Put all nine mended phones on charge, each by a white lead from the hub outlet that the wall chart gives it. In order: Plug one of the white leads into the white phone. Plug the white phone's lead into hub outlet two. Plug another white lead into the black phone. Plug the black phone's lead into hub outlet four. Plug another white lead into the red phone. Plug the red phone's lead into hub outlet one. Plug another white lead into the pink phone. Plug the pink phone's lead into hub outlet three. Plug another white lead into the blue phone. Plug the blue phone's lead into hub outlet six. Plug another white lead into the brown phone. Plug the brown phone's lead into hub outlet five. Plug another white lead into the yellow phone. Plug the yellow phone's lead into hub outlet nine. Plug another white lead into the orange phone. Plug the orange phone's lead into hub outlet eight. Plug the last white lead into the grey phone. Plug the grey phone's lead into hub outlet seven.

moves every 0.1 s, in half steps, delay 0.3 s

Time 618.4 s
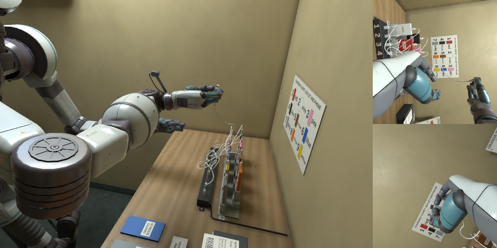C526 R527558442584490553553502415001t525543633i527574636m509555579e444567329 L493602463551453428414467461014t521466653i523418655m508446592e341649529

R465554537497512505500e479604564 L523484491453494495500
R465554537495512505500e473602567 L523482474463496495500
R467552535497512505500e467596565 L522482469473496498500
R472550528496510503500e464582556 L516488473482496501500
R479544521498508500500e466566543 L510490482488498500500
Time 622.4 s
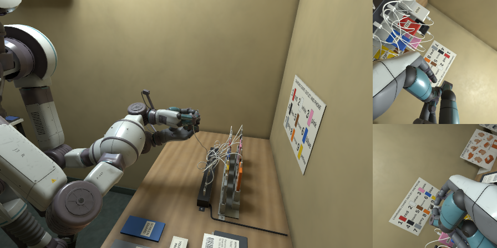C526 R514585455593500538538499407003t525543634i527573636m508558579e429613354 L510594457557423471418451469007t524461653i523423655m508445593e349652465

hold
Lt487509501
hold
hold
L501492490
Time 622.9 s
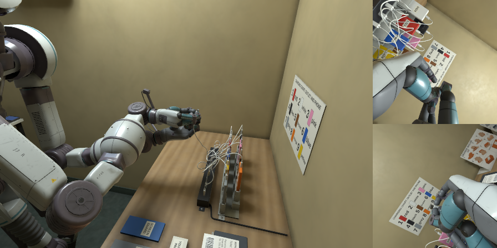C526 R514585455593500538538499407003t525543634i527573636m508559579e429613354 L510593457557423471418452469007t522461653i523423655m508445593e350653466

L499494492
L501496494503500495500t488509500
L504498497504502487500
L506502499505506481500e524504553
L508504499507508477500t491509500e533502574
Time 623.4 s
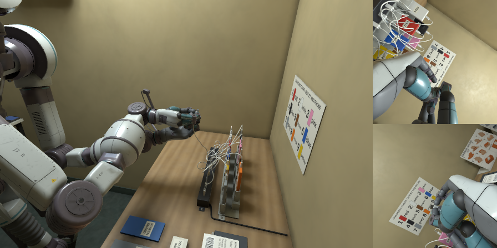C526 R513585455593500538538500407003t525543634i527573636m508558579e429613355 L510593458555422470417453469007t520462654i523423655m508445593e350653468

L510502499507506479500t492508500e534498564
L507500493504504483500t495507500e528496542
L504498487t497506500e519498519
L504496485502500498500t498506500
L502490486t499506500
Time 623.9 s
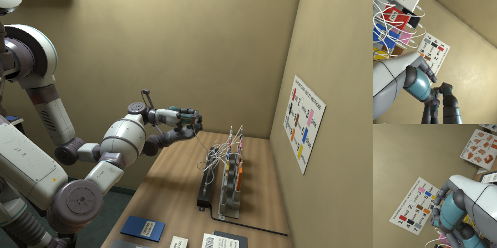C526 R513585456593500537537500407002t524543633i527573636m508557577e429614356 L512593459538415464408470473009t515463653i523423655m508445593e358653485

L501490490t500506501
Lt500507501e502500498
Lt501507501
Rt502508497 Lt501507501
hold
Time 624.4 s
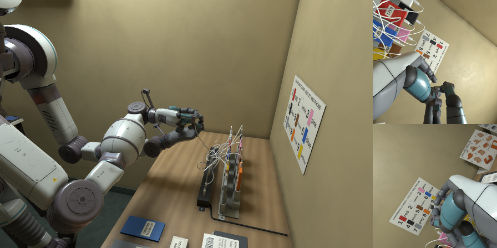C526 R513585456593500537537500407002t524543633i527573636m509557578e429614356 L513593457537415463408472473008t518462653i523423655m508445593e360653487

Lt501507502
hold
Lt501505501i500501500
L495494495t501502500i500504500
L493494495t501501500
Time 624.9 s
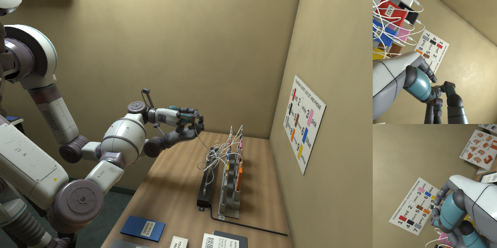C526 R513585456593500537537500407002t524543633i527573636m509557577e429614356 L513593457537415463408472473008t520462653i523423655m508445593e360653487

L491494495i500504500
Li500504501
L495494497i501504500
Li501506500
Li501507500
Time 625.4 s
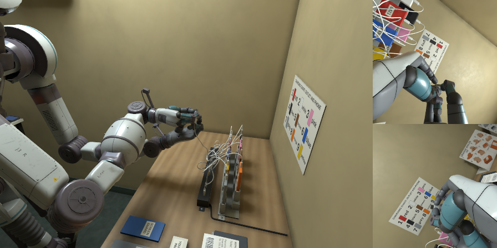C526 R513585456593501537537500407002t524543633i527573636m509556577e429614356 L511593456537415463408472473001t521458652i524427655m508445593e359653487

hold
Lt500498500i500505498m500500499
Lt500493499i501508497m500500496
Lt501490498i502511496
Li502512496m500500496
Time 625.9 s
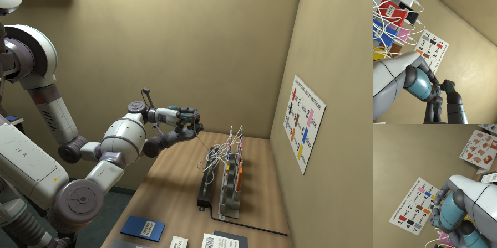C526 R513585456593500537537500407002t524543633i527573636m509556577e429614356 L511593456537415463408472473000t521458652i525433656m508445593e359653486

Lt501492498m500500496
Lm500500496
L498496498497500507500i502513496m500500496
L495496497496500511500
L495494495494500513500m500500496
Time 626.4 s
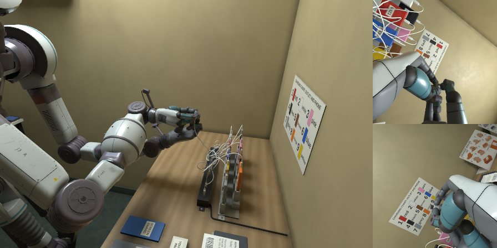C526 R513585456593500536536500407002t524543633i527573636m509556578e429614357 L511592456537415463408472473000t521455652i524432655m508445586e358653486

L495494495494500515500
L497494496494500515500m500500496
L497494496496500513500
L497494496
Lt502492498i503515496m500499499
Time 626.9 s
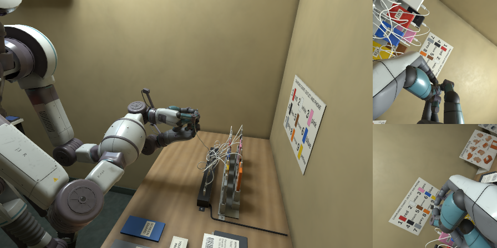C526 R513585456593501537537500407002t524543633i527573636m509556578e429614356 L511593456547418467412460475000t521454652i524431656m509445581e354654480

hold
Rt503508496
Rt502506497i501494497 Lt502490497i502518494
Rt500502499i500498499 Lt502488496i502519493
Rt499500500i500501500 Li502520493
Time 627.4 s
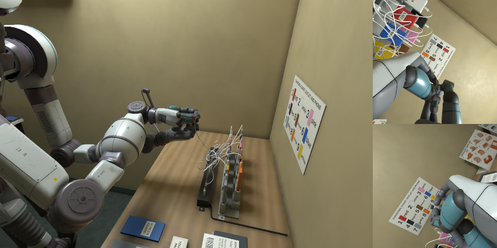C526 R513585456593501537537500407002t524543633i527573636m509556578e429614356 L511593456549419467413458475000t521453652i526431656m509444578e353654479

Rt500499500
Rt500498500i500501500
Ri500502500
Rt500496500i500503500
Rt500496500i499505500m500498504
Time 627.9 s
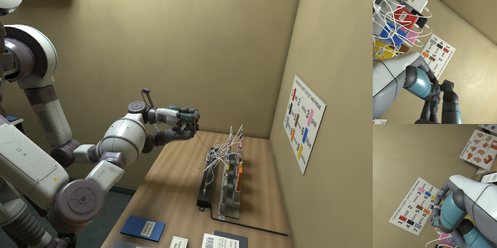C526 R513585456593500537537500407004t524541633i527574636m509556578e429614356 L511593456549419467413458475000t520453652i524432656m509444578e353654478

Rm500500507
Rm500499509
Rm499499515
R500504502i500500499m499499512e493508505
R496502501m499501511e485516508
R492498497m500501511e483520507
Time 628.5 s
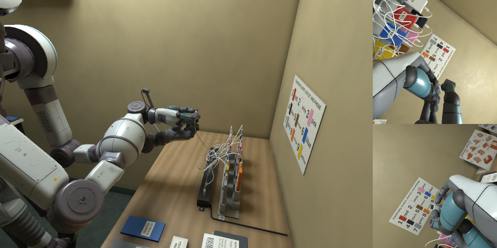C526 R513585456593501537537500407010t524537633i526580636m509556583e429614356 L511593457549419467413458475000t521453652i524431656m509444578e353654479

R485496492m500500511e480522499
R472492476 L497504496506500501500
R459488455m500501506e463524467 L498510500514500502500
R450486435499500496500m500499497e446530445 L499522504527502504500t502490497i502514495
R445490417497498494500m500499494 L497528505539504504500t502494499i502510497
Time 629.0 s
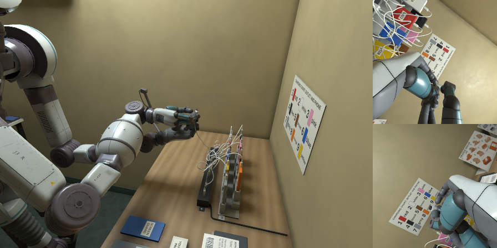C526 R509584454593500537537500407010t524537633i526580635m508555601e424618355 L511592456549419467413458475000t520454653i524433656m509444578e353654479

R451496402492496487500 L495530507549506505500t502493499i502511497
R460504395487494478500m500499497 L493532505555508504500t502492498
R472514389482492470500m500499497e415476363 L488532504557508506500m500500501e510478636
R482518387477490467500e409462362 L486530502557508506500t502488496i501511496e508472624
R483524385473486466500m500500498e400452365 L484526498557508506500t502486496i501512496e513464619
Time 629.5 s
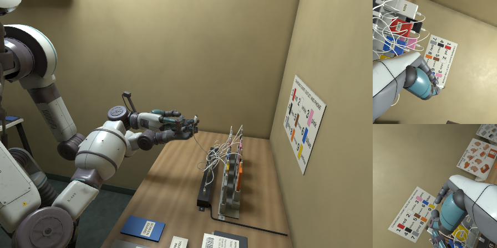C526 R496582432592496539538493408009t524537633i526579635m508554597e408620329 L510599456550437441414465464000t520457654i525434656m509444578e354653506

R485526385471484468500m500501498e404432370 L486522498557508504500t503483495i502513495e521456618
R485536385468480472500e406422380 L485526496557508506500i502514495m500500499e527450613
R487538385464478475500e417402391 L485524496557508506500t503482495e532442609
R487542385461476479500 L485524494559508506500t503484495i503517494
R490544386456474486500 L485522494559508506500
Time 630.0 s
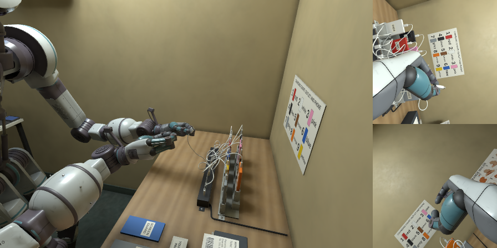C526 R491586402583481552542460419009t524537633i526579635m508554593e383604294 L506609454548480414412482455000t520456653i525434655m508444579e358643536

R488552393451474495500 L487524494559508506500
R490552400447474500500 L487522492559508506500
R491552412444476506500 L488522490560508507500e563432556
R493554424443480512500 L490524489560508507500
R495552436442486519500 L497524490558508508500
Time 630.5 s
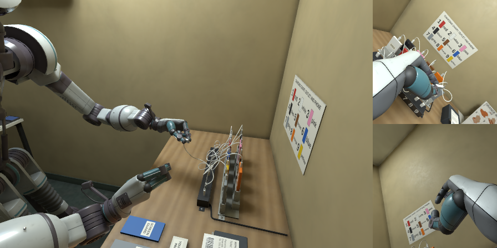C526 R487600374566498575550426454009t524537633i526579635m508554593e369572272 L502618452542531415410502456000t520455653i525433656m509444578e368628557

R497550450441490525500 L501528490558508508500
R497538464445496524500 L503524490560510507500e576456495
R497530476451500523500 L504526487560508507500e579460485
R498522486464500519500 L508530487559508506500e577466471
R499514492478500513500 L510532486559508506500e575472461
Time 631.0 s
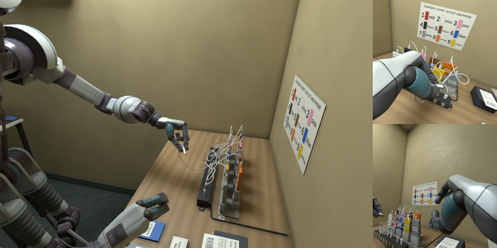C526 R485617357551548572565424504009t524537633i526579635m508554593e362549266 L500627451534574442407518468000t520455653i525433656m509444578e386614561

R499508494487500506500 L512534484560508507500e574476453
L514540484560506507500e573478443
L517542481559506506500e570480437
L521546481559506506500e567482430
L528548482553506506500e560484429
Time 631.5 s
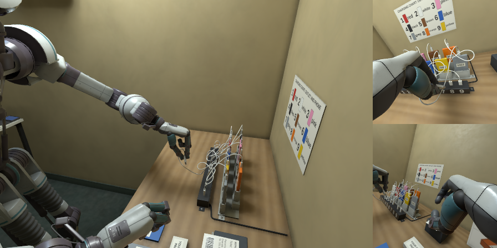C526 R484622353544569557573436522009t524537633i526579635m508554593e360543265 L502637449526596489404525488000t520455653i525433656m509444578e406607550

L534544483547506505500e552484430
L540542486539504504500e543488435
L549536487529504502500e536490442
L553530490516502502500e528492454
L553522492510502501500e521492461
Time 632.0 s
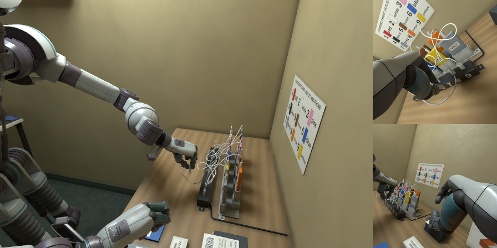C526 R484622353544569557573436522009t524537633i526579635m508554593e360543265 L509650447522591535402521505000t520455653i525433656m509444578e422603532

L548514497e514492472
L540508500e510494482
L526506500
L514504500
L508500501t503487496i503516494
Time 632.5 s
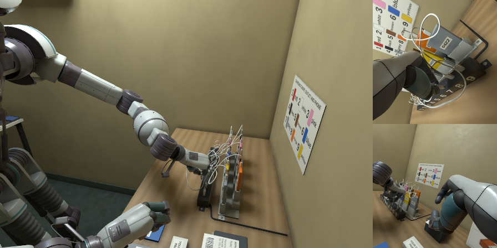C526 R484622353544569557573436522009t524537633i526579635m508554593e360543265 L523656446521586547402519509000t520455653i525433656m509444578e427601522

Lt502491498i502512496
Lt502493498i501510497
Lm500500501
hold
hold
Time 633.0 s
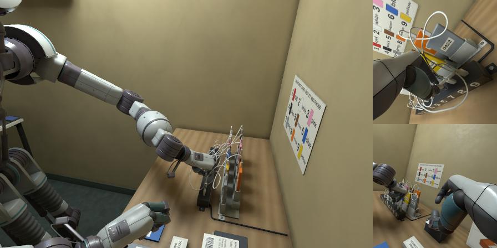C526 R484622353544569557573436522009t524537633i526579635m508554593e360543265 L526657446522586546402519510000t520456653i525433656m509444578e428601521

hold
hold
hold
hold
hold
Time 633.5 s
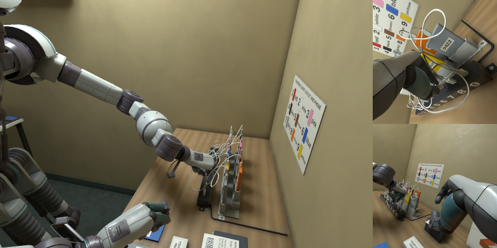C526 R484622353544569557573436522009t524537633i526579635m508554593e360543265 L526657446522586546402519510000t520457653i525434655m508444579e428601521

L500504502500498500500
L503506504498498500500
L505508505496498501500
L505506507496496499500
L503506508494498499500
L505504507492500501500
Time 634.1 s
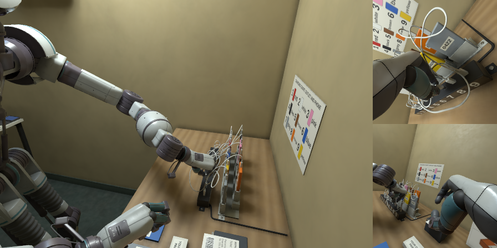C526 R484622353544569557573436522009t524537633i526579635m508554593e360543265 L527658447521587545402519508000t520457653i525434655m508444579e427601521

L505504507
L505504505
L503504504
L502504502502500500500
L499504496512500496500
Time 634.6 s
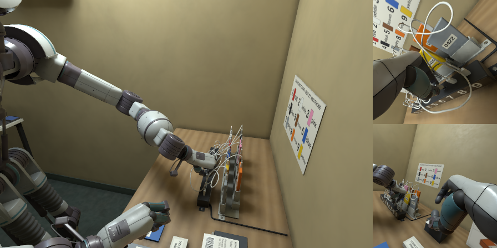C526 R484622353544569557573436522009t524537633i526579635m508554593e360543265 L528659449520589541402519506000t520457653i525434655m508444579e426602523

L497506490521500495500
L496508484525500492500t502490497i502511496
R502500500 L496510486525500490500t502488497i502512496e513496466
L497508492515500494500t502487496i502514495
Lt503486496i503516494
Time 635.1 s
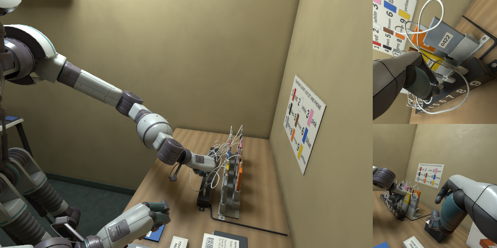C526 R484622353544569557573436522009t524537633i526579635m508554593e360543265 L528660447523582552403522509000t520457653i525434655m508444579e428602517

Lt503485496i503517494m500500499
Lt503484496i503518494
hold
hold
L500504500
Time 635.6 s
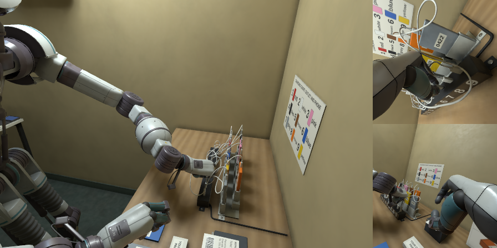C526 R484622353544569557573436522009t524537633i526579635m508554593e360544265 L528660447526578558404524510000t519455653i525433656m508444579e429601515

Lt504481495i503518494
hold
hold
hold
hold
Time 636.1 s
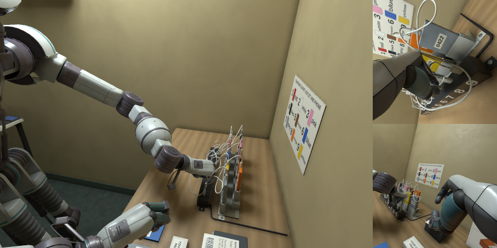C526 R484622353544569557573436522009t524537633i526579635m508554593e360544265 L528660446526578558404524510000t519456654i525434655m509444578e429601515

L498506502499496496500t504482494i504520492
L498508502499494492500t504481494i504521492
L498508500499496492500
L498510498499496496500
L498510500500498498500
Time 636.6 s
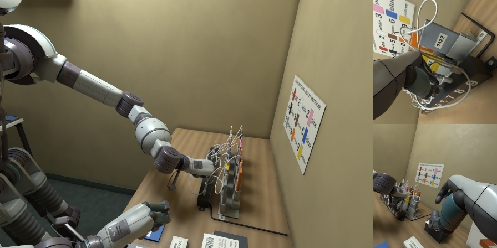C526 R484622353544569557573436522009t524537633i526579635m508554593e360544265 L527660446527577558404527508000t519454653i529434656m509444578e429602514

L498510502500498498500
hold
hold
hold
hold
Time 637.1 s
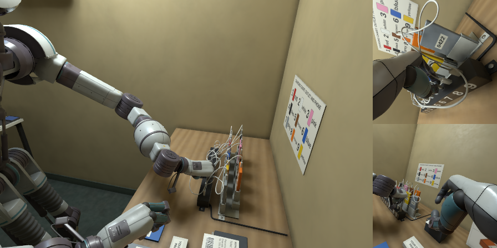C526 R484622353544569557573436522009t524537633i526579635m508554593e360544265 L527661446528577558405530506000t518451653i532434656m509444578e428603513

hold
L498504502t505488496i496518493
L500502502t505490497i496516494
L500500502500500500500t505491498i497515495
L499496504t506491498i501514495
L499494504501502504500t506492498i501511496
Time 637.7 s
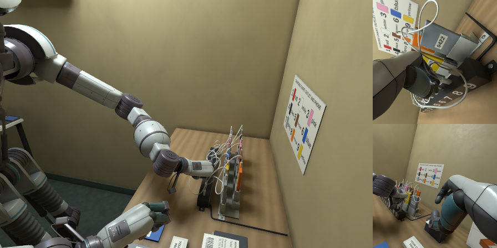C526 R484622353544569557573436522009t524537633i526579635m508554593e360544265 L527661446528577558405530506000t516453653i526434656m509444578e428604513

L498488500501504508500t506492499i501508498m500500502
L498482498503504510500i501506498m500501504
L497480496503504510500t506490498m500501505
L497486494501504506500t506489498
L499494494501502504500m500500502
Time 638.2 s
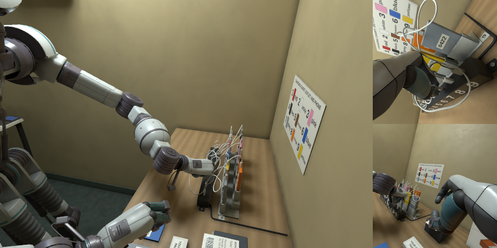C526 R484622353544569557573435522009t524537633i526579635m508554593e360543265 L527658446526577558404526508000t516459655i526438654m508445580e429602514

hold
hold
hold
L498500500
hold
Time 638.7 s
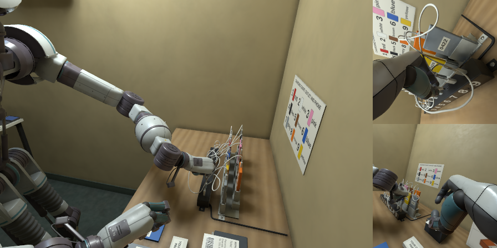C526 R484622353544569557573436522009t524537633i526579635m508554593e360544265 L526656445524577559403523510000t516459655i526438654m508445584e430601514

hold
hold
hold
hold
hold
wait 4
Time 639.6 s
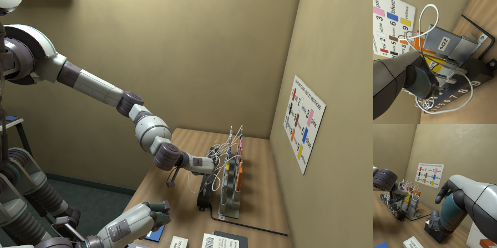C526 R484622353544569557573436522009t524537633i526579635m508554593e360544265 L526656445524577559403523510000t516459655i526438654m508445584e429601514

L504502499498496502500
L506502499497492505500
L508502499493486509500
L510502499494482511500e512494470
L512502496494482511500t505488497m500500501
L512504496493482509500t505487497i500506498m501500500
L510502497493484507500t505489498i500505499
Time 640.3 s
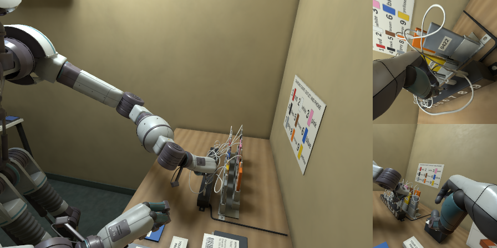C526 R484622353544569557573436522009t524537633i526579635m508554593e360544265 L528657445514581557401517500000t516459655i526438654m508445584e431600509

L506502499495488507500
Lm499500500
Lt505490498
hold
hold
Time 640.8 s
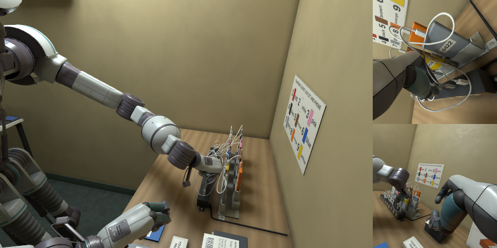C526 R484622353544569557573436522009t524537633i526579635m508554593e360544265 L529658444501584554401510487000t517457654i525435655m509445584e433600503

L499502506496504499500
L497502510490510499500
L498502512488512500500
L498502512488512500500
L499506510488508500500
L503506510490502501500
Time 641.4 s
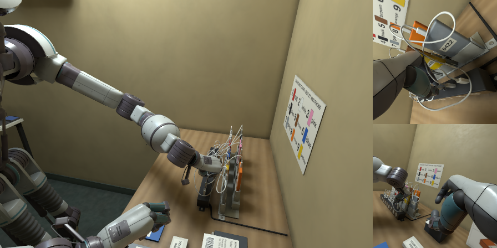C526 R484622353544569557573436522009t524537633i526579635m508554593e360544265 L529658445504586550401510491000t517457654i525435655m508445584e431601509

L505506507
L505504505
L503506504
L501504504502500500500
L498504498512500496500
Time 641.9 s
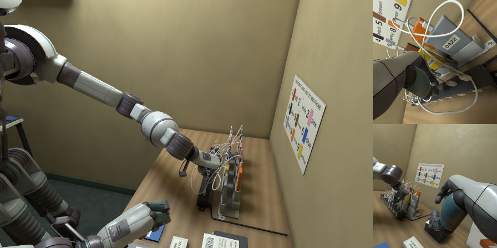C526 R484622353544569557573436522009t524537633i526579635m508554593e360544265 L529659448506590543401509495000t517457654i525435655m508445584e429602514

L497506490521500493500
L496510484525500492500t505490498e513492464
L496510484525500492500t505489497i501509497m500500499
L497508492515500494500t506488497i502510497m501500498
Lt506487497i502511497m501500497
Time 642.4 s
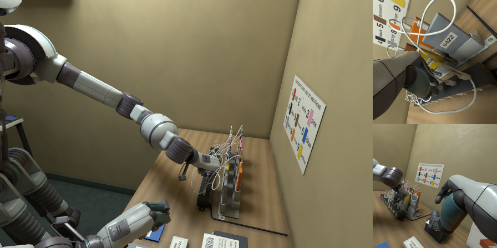C526 R484622353544569557573436522009t524537633i526579635m508554593e360544265 L529660447509585552401513496000t517457654i525435655m508445584e430601509

Li502513496m500499497
Lt506487497m500499497
L500504502
Lt506486496
hold
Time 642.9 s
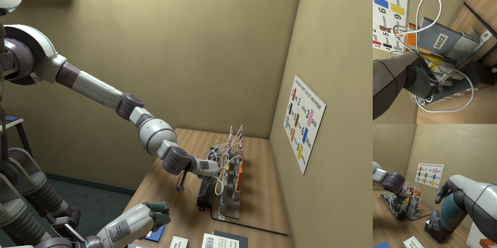C526 R484622353544569557573436522009t524537633i526579635m508554593e360544265 L529661446512579560401517497000t517457654i525436655m509444581e431601506

hold
hold
L498504502500504500500
L496506503500510500500t506484496i502512496m500500499
L496506503500512500500
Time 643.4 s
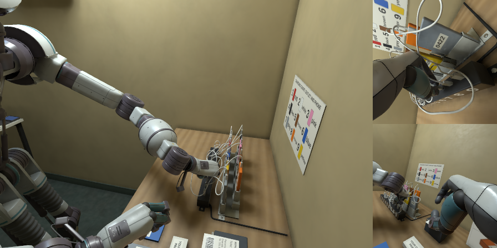C526 R484622353544569557573436522009t524537633i526579635m508554593e360544265 L529661446512579560401517497000t516458654i525437655m509444579e431601506

L496506503500512498500
L497506505500512498500
L499508504500512500500
hold
hold
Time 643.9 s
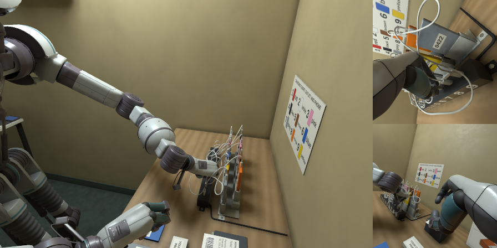C526 R484622353544569557573436522009t524537633i526579635m508554593e360544265 L529661446519579558402518506000t516458654i525437655m509444579e430601512

hold
hold
L501508504500494500500t506483495i502513495
L501508504500486500500t506482495i502514495
L500508502500482500500
